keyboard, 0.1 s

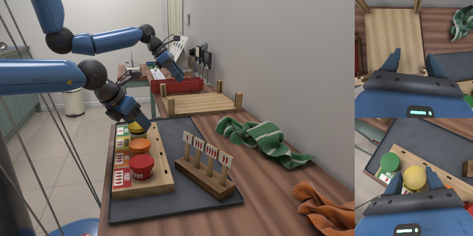R -126 305 693, 38 79 48, 78 0 -63, 61. L 10 240 1033, 62 79 -3, -5 0 -100, 67. Base. Camera 400, -1 39 92, 100 1 0

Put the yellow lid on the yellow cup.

R> f2 x3
